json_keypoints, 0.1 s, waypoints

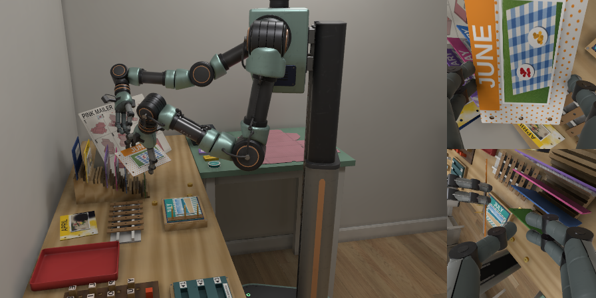R 594 12 232, -28 62 -74, 68 -42 -61, 10, tips 0 -14 146, 12 13 147, -12 13 147. L 495 147 179, 36 -42 -83, -71 46 -53, 105, tips 0 63 146, 12 -60 146, -12 -59 146. Base. Camera 5 1406 668, 15 -93 -33, -99 -16 -1
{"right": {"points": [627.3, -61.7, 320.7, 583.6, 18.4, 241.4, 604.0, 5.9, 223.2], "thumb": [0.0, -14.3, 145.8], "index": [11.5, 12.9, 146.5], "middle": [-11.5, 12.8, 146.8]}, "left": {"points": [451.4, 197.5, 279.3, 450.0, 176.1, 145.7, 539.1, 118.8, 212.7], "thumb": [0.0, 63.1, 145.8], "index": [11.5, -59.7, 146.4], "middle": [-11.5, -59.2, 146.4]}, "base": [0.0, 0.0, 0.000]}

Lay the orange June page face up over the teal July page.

{"right": {"points": [628.3, -62.3, 317.4, 588.4, 14.8, 233.3, 612.2, 4.4, 217.9], "thumb": [0.0, -13.1, 145.9], "index": [11.5, 12.7, 146.4], "middle": [-11.5, 12.7, 146.8]}, "left": {"points": [430.2, 199.1, 272.7, 426.0, 177.8, 142.4, 515.9, 137.8, 193.0], "thumb": [0.0, 53.5, 147.0], "index": [11.5, -52.0, 147.5], "middle": [-11.5, -51.6, 147.5]}, "base": [0.3, -0.6, 0.000]}
